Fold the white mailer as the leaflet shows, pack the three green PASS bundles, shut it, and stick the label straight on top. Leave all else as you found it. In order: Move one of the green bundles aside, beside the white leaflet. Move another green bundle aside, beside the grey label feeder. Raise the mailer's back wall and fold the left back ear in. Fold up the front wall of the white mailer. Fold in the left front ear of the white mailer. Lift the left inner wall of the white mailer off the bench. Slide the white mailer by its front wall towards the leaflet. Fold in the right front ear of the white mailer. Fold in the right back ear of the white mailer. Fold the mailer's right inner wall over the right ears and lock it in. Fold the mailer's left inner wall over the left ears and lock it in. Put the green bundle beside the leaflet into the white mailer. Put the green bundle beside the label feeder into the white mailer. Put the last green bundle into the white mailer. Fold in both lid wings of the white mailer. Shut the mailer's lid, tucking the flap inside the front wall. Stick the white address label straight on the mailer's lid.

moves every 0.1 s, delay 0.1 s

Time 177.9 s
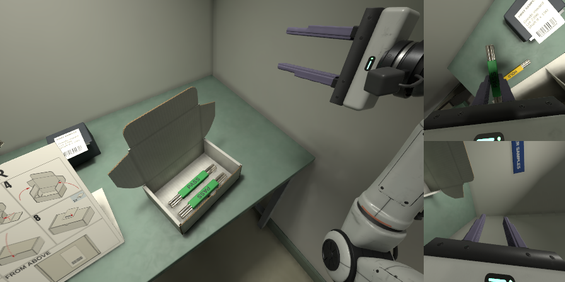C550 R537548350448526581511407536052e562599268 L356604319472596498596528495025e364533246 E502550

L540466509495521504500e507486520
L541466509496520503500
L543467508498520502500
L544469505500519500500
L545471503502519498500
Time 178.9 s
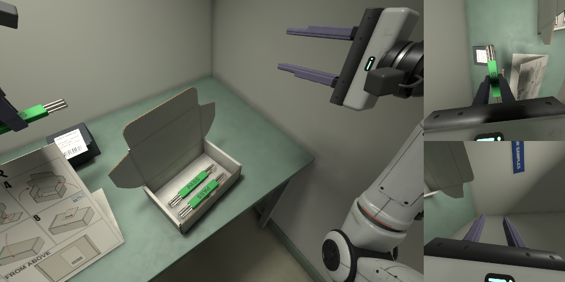C550 R537548350448526581511407536052e561600268 L408569324480595523565531431025e369521257 E502550

L553482492504512488500
L553487488501509487500
L553491484498507487500e506491508
L554496481494503486500e508489511
L553501480492500486500
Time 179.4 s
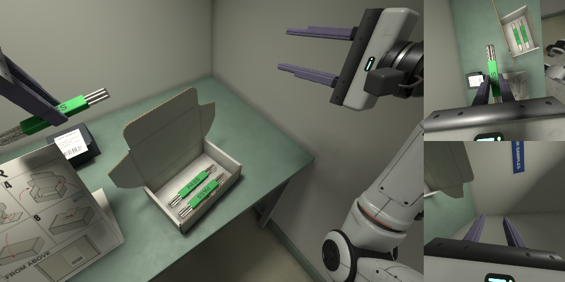C550 R537548350448526581511407536052e562599268 L437562317507596527556519419025e372516261 E502550

L550507481492498488500
L547512484492497490500
L542519491492497493500
L537525497494497496500e517496524
L530532504496496499500
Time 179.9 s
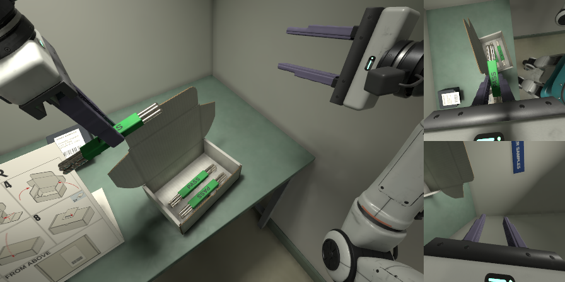C550 R537548350448526581511407536052e561599268 L462569309522597513560497420025e379514273 E502550

L526537509497495502500
L523542513498495505500
L521544516499496506500
L520544517500496506500e535507530
L519544516500495507500e538508529
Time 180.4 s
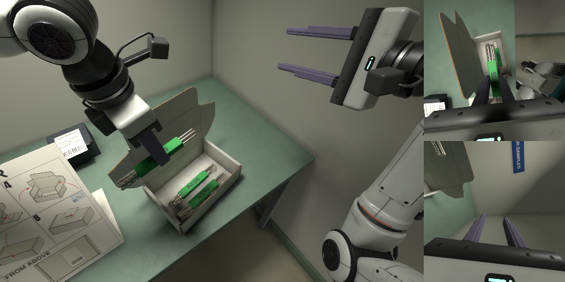C550 R537548350448526581511407536052e561599268 L476591315514598510566499425025e396517291 E502550

L519544516500495507500e540513527
L519544517500496506500e541517524
L519542516500496506500e539518520
L517538515500496506500e537518516
L510525510500497504500
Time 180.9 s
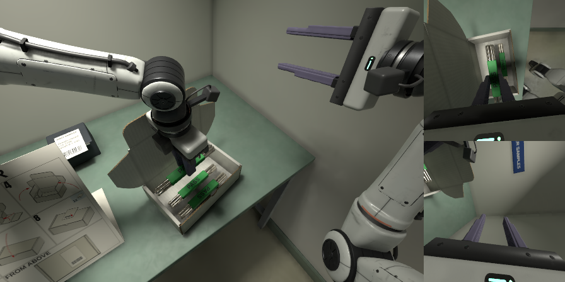C550 R537548350448526581511407536052e561599268 L485613322501599510571506430025e414523301 E502550

L504510505
L500502502
hold
hold
hold
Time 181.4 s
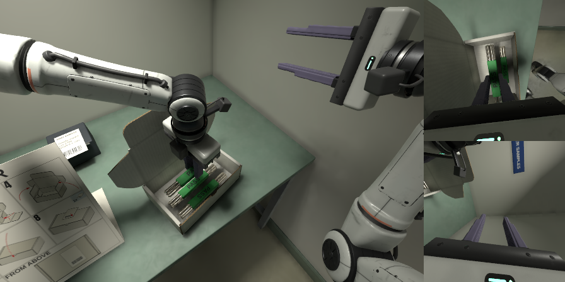C550 R537548350448526581511407536052e561599268 L488620325498599510572509431025e421527304 E502550

L498511501
L497522503
L497527503
L497525503
L497523502
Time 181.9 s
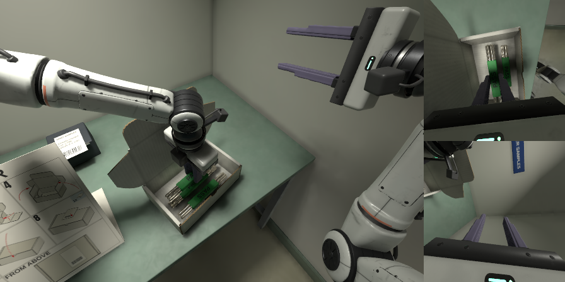C550 R537548350448526581511407536052e561599268 L487630326497599510572509431025e421532304 E502550

L498519502e504508501
L499515501
L499510501
L500505500
hold
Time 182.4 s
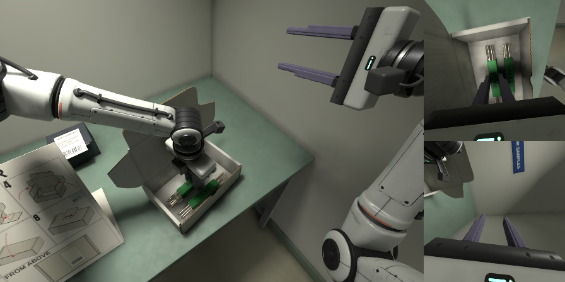C550 R537548350448526581511407536052e562599268 L486639327497599510572509431025e423538305 E502550

hold
L500501500500500500510
hold
L500501500500500500513
hold
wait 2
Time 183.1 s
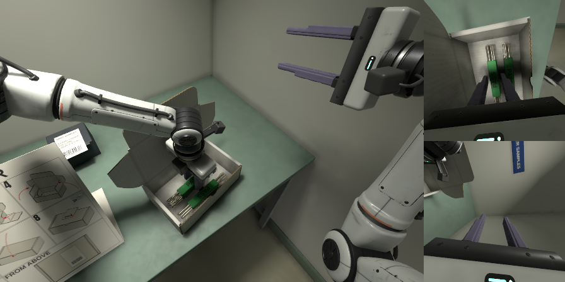C550 R537548350448526581511407536052e561599268 L486639327498599510572509431038e423538305 E502550

L500486499
L502471498
L506463492
L509460486500501500503e500477499
L509459481501502498500e496475497
